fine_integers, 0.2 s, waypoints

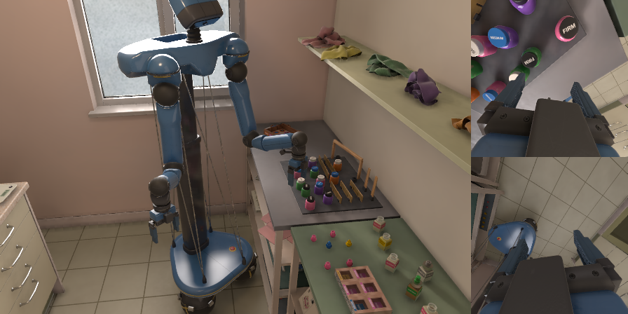R 336 -471 981, 5 -5 -100, 0 -100 5, 94. L 495 219 981, 3 -1 -100, -3 -100 0, 94. Base. Camera 1295 -1013 1947, -61 61 -50, 71 70 -2
33615,-47113,98139,30934,4,785,9400,49466,21924,98135,31361,-435,463,9400,0,0,0

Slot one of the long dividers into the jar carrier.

33590,-47064,98181,30926,4,789,9400,48289,27062,98106,31377,-1808,606,5400,8,7,-3
